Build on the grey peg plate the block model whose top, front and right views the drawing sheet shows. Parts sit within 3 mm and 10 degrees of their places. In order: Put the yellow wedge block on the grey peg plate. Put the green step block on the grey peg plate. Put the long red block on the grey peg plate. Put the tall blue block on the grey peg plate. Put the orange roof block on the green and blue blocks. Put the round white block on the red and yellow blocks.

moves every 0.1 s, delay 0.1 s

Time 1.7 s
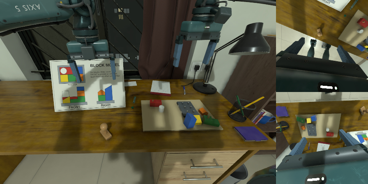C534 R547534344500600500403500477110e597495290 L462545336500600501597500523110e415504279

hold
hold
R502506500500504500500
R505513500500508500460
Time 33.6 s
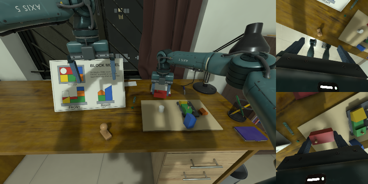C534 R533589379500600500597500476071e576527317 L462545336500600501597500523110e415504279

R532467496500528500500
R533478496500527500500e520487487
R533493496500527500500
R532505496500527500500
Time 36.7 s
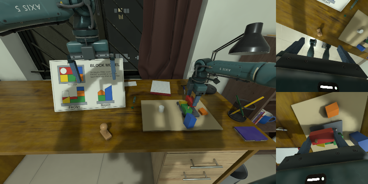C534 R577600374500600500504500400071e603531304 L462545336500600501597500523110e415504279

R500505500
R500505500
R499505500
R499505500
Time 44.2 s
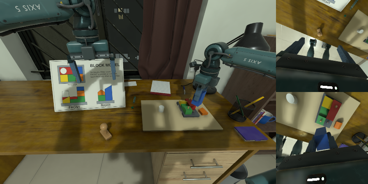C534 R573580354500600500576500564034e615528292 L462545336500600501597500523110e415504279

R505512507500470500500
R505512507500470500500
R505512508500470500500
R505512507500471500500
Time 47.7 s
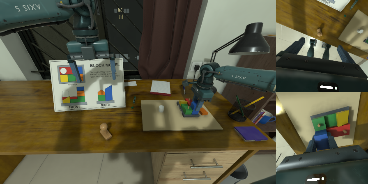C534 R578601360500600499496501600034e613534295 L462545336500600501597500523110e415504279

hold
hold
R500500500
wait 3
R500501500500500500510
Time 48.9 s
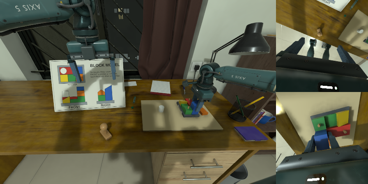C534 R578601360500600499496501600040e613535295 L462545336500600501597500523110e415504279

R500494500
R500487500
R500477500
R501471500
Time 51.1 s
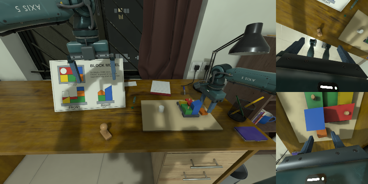C534 R593603362500600500484500599058e616536292 L462545336500600501597500523110e415504279

R502508500
R502514500
R501516500
R500514500
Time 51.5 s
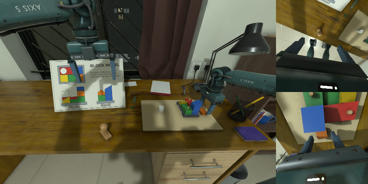C534 R593607362500600500485500599058e616537292 L462545336500600501597500523110e415504279

R500510500
R500506500
hold
hold
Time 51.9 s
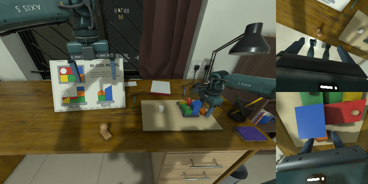C534 R593611362500600500485500599058e616539293 L462545336500600501597500523110e415504279

R500500500500499500467
hold
R500500500500500500500
hold
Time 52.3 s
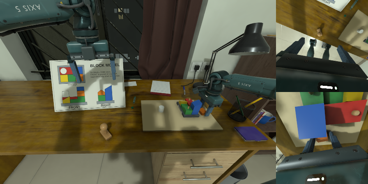C534 R593611362500600500484500599043e616539293 L462545336500600501597500523110e415504279

hold
hold
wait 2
R500491500
R500481500
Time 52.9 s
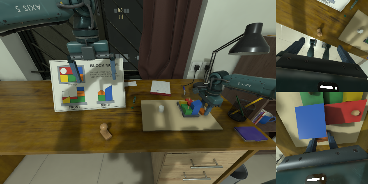C534 R593611362500600500484500599034e616539293 L462545336500600501597500523110e415504279

R500470500
R500462500
R500458499
R499458499
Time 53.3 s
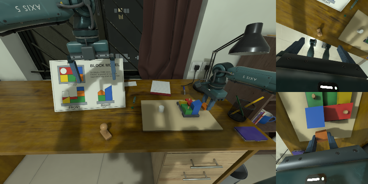C534 R593599362500600500484500599034e617536291 L462545336500600501597500523110e415504279

R494459499500501500500e497484501
R486461499500502500500e494484505
R473467498500504500500
R463479497499505500500
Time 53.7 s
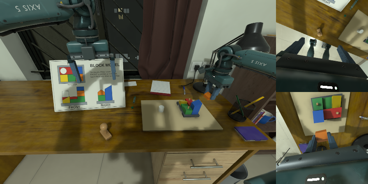C534 R590581362500600501485499599034e616530291 L462545336500600501597500523110e415504279

R459502497499506500500
R461524496500506500500
R470535497500505500500
R480533498
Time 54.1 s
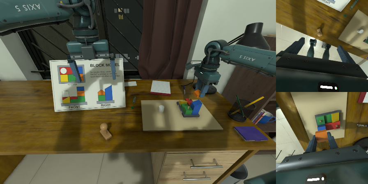C534 R572582360500600500495500600034e611529297 L462545336500600501597500523110e415504279

R490520499
hold
R500500500
hold
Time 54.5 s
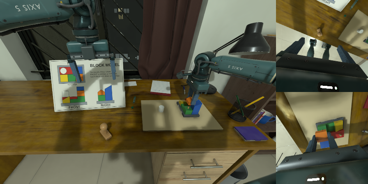C534 R568589360500600500496500600034e610531298 L462545336500600501597500523110e415504279

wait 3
R500501501500501500500
R500502501
R499503501
R499504501
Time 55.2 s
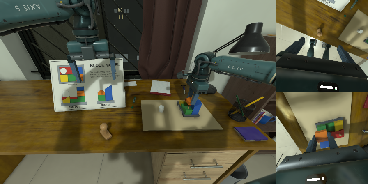C534 R568590360500600500497500600034e610531298 L462545336500600501597500523110e415504279

R500505501
R500506500
R500506500
R500505500
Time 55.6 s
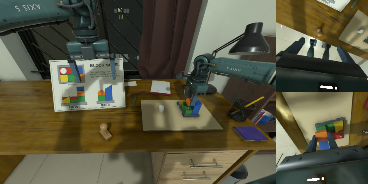C534 R568592360500600500497500600034e610532298 L462545336500600501597500523110e415504279

R500505500
R500505500
R500505500
R500505500
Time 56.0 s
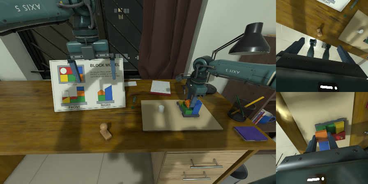C534 R568594360500600500497500600034e610532298 L462545336500600501597500523110e415504279

R500505500
R501505500
R501505500
R500505500
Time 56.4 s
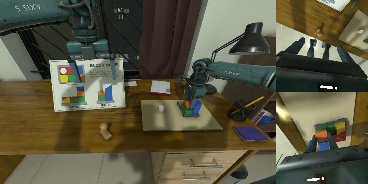C534 R568596360500600500497500600034e610533298 L462545336500600501597500523110e415504279

R500505500
R500506500e499498501
R500505500
R500505500
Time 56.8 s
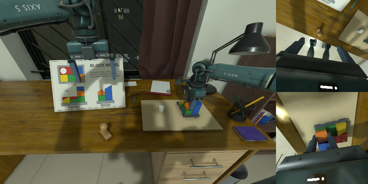C534 R568599360500600500497500600034e610533298 L462545336500600501597500523110e415504279

R500504500
hold
hold
R500500500
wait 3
R500500500500500500510
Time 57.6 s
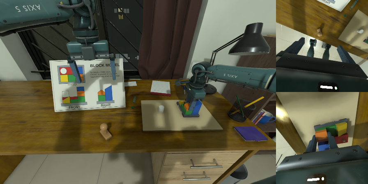C534 R568600360500600500497500600034e610534299 L462545336500600501597500523110e415504279

R500500500500500500506
hold
hold
hold
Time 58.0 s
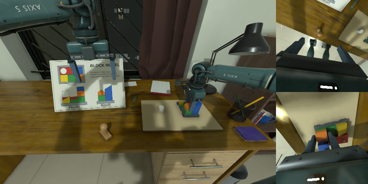C534 R568600360500600500497500600040e610534299 L462545336500600501597500523110e415504279

hold
R500487500
R499473501
R493465502
R486468503500501500513
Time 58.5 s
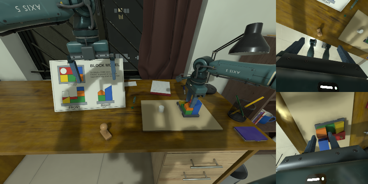C534 R568592360500600500497500600040e610532298 L462545336500600501597500523110e415504279

R474480505
R464495507500501499500
R456508509500501499500
R453516510500502500500e468497523
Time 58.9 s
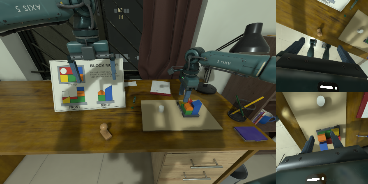C534 R556586363500600500498500600053e604528303 L462545336500600501597500523110e415504279

R454528510e468505522
R460536509501502500500e470512520
R470534506e476512515
R481522504
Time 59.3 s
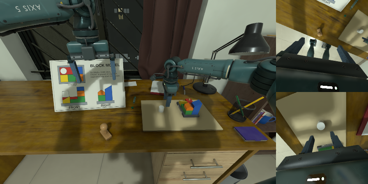C534 R537598366501600500501500600053e590531312 L462545336500600501597500523110e415504279

R491511502
hold
hold
hold
hold
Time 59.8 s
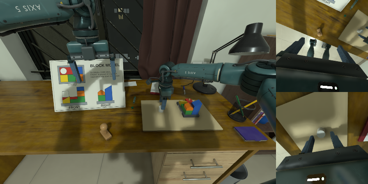C534 R534603367500600500501500600053e586533315 L462545336500600501597500523110e415504279

R500504499
R499509499
R499515498499500501500
R499517499
R500515499
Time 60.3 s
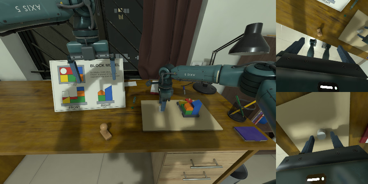C534 R533606367500600500501500600053e586534315 L462545336500600501597500523110e415504279

R500511500
R500506500
hold
hold
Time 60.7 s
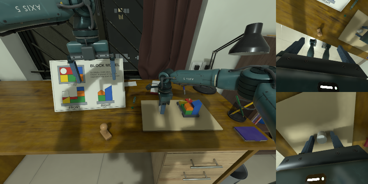C534 R533611366500600500501500600053e585537316 L462545336500600501597500523110e415504279

R500500500500500500467
hold
hold
hold
hold
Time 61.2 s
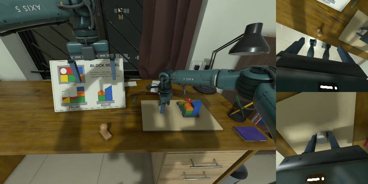C534 R533611366500600500501500600036e585537316 L462545336500600501597500523110e415504279

hold
hold
hold
R506491501
R514481503
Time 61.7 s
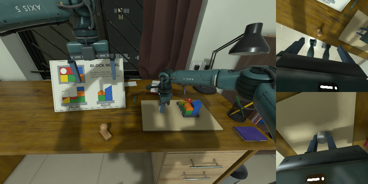C534 R534611366500600500501501600029e585537315 L462545336500600501597500523110e415504279

R525470506
R535464509
R542460511
R545461512
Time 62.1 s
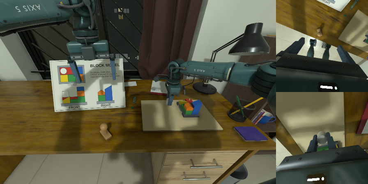C534 R545598370499600500501500600029e591533312 L462545336500600501597500523110e415504279

R548468512
R548479512500500499500
R544498511e508498494
R538514510e506505497
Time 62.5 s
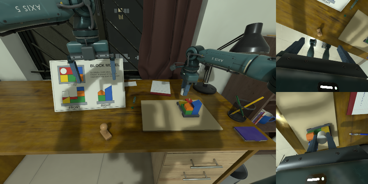C534 R566586375500600500501500600029e598530308 L462545336500600501597500523110e415504279

R529523508e504509499
R519523505e503509499
R509514502e501506501
hold
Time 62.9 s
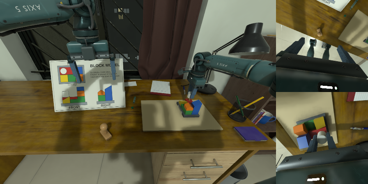C534 R577595378500600500501500600029e600532307 L462545336500600501597500523110e415504279

hold
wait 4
R500501500
R500502501
R500503501
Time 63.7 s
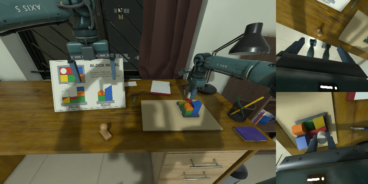C534 R577595378500600500501500600029e600533307 L462545336500600501597500523110e415504279

R500504501
R500504500
R500504500
R500505500
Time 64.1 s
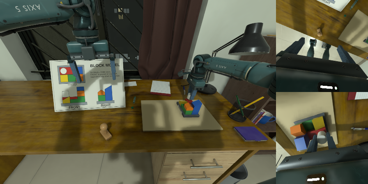C534 R577597378500600500501500600029e600534307 L462545336500600501597500523110e415504279

R500505500
R500504500
R500505500
R500505500
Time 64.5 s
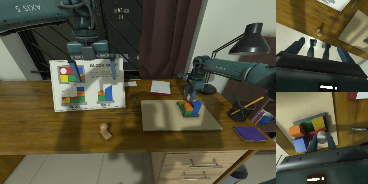C534 R577598378500600500501500600029e600534307 L462545336500600501597500523110e415504279

R500505500
R500504500
hold
hold
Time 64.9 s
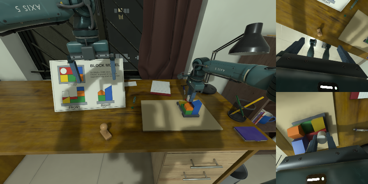C534 R577600378500600500501500600029e600535308 L462545336500600501597500523110e415504279

R500501500500500500510
R500501500500500500507
hold
hold
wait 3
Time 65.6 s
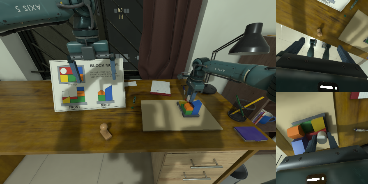C534 R577600378500600500501500600036e600535307 L462545336500600501597500523110e415504279

hold
R500492500
R500483500
R500472500
R500466499
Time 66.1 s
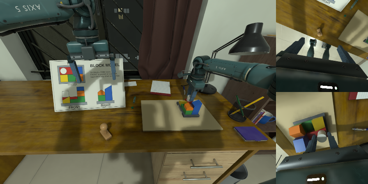C534 R577597378500600500501500600036e600534307 L462545336500600501597500523110e415504279

R499462493
R497462484
R495462471
R494463462500500500540
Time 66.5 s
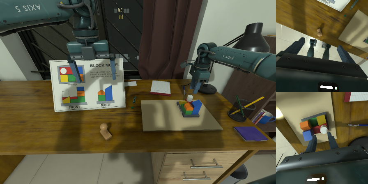C534 R576579374500600500501500600036e605527302 L462545336500600501597500523110e415504279

R495470467500500500540
R496479478499500500540
R498489489499500500540
R500497496499500500540
